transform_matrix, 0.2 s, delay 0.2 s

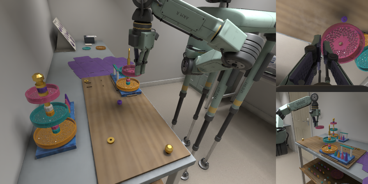R 627 118 227, 1 0 -100, 35 -94 0, 3. Base. Camera 836 596 450, -35 -77 -53, -93 37 7
matrix: 0.936 0.352 0.006 0.627 0.352 -0.936 0.004 0.118 0.007 -0.002 -1.000 0.227; gripper: 0.003
base: 0.000 0.000 0.000

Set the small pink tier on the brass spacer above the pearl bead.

matrix: 0.936 0.352 0.002 0.605 0.352 -0.936 -0.002 0.031 0.001 0.002 -1.000 0.278; gripper: 0.000
